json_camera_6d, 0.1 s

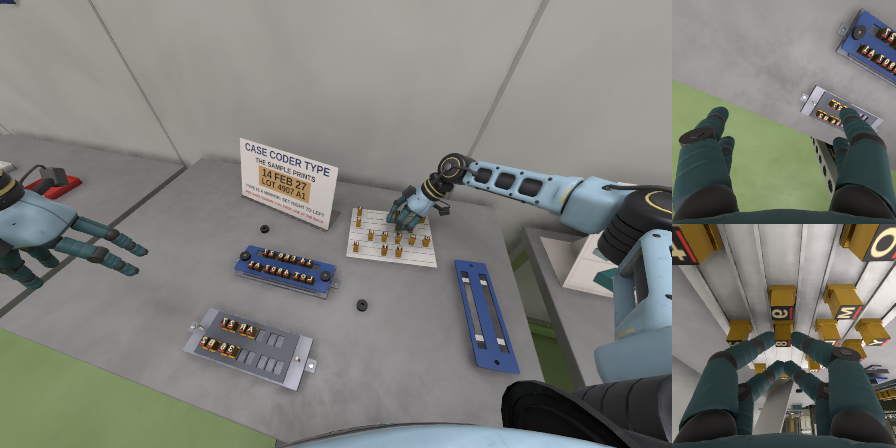R 178 -9 676, -48 53 70, -15 73 -66, 11, tips 19 -14 130, 19 13 130, -19 6 130, -19 -5 130. L -390 65 352, 0 67 74, 99 -12 11, 112, tips 19 66 131, 19 -66 131, -19 -66 131, -19 66 131. Base. Camera 540, 0 -67 -74
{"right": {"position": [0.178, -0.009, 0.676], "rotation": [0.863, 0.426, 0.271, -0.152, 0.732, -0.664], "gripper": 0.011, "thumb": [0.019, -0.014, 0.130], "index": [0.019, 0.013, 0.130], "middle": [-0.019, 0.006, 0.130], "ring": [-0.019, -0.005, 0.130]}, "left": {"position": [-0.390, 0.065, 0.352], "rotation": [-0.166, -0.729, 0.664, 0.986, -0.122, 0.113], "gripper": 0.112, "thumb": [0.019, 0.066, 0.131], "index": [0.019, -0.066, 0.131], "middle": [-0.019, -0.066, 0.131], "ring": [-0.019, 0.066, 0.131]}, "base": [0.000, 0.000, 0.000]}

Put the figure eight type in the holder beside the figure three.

{"right": {"position": [0.178, -0.016, 0.669], "rotation": [0.863, 0.426, 0.271, -0.152, 0.732, -0.664], "gripper": 0.000, "thumb": [0.019, -0.001, 0.125], "index": [0.019, -0.007, 0.120], "middle": [-0.019, -0.014, 0.118], "ring": [-0.019, 0.015, 0.119]}, "left": {"position": [-0.390, 0.065, 0.352], "rotation": [-0.166, -0.729, 0.664, 0.986, -0.122, 0.113], "gripper": 0.112, "thumb": [0.019, 0.066, 0.131], "index": [0.019, -0.066, 0.131], "middle": [-0.019, -0.066, 0.131], "ring": [-0.019, 0.066, 0.131]}, "base": [0.000, 0.000, 0.000]}
